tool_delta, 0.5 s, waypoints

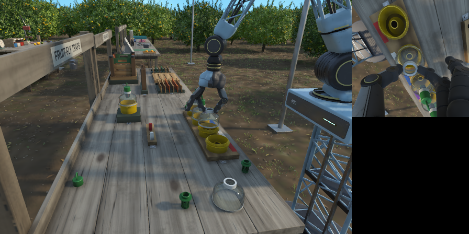R 161 361 969, -2 100 1, -95 -2 30, 32, tips 0 -30 175, 30 95 176, 0 26 178, -30 98 175. Base. Camera 518, 1 39 92, 100 -1 0

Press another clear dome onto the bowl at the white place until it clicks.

R501499521501499500485t500511496i500500500m500482494r500500500 B500500500
